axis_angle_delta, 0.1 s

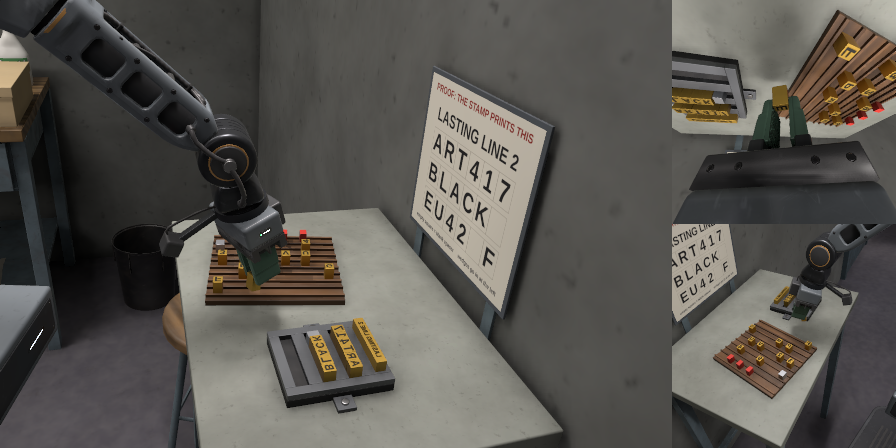R 486 155 944, 25 14 -96, -56 83 -2, 15. Camera 512 -533 1369, 9 89 -45, 99 -6 8

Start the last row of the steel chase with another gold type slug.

position: 0.8 -1.9 0.0; rotation: -0.04 0.10 0.99 10.1; gripper: 0.0
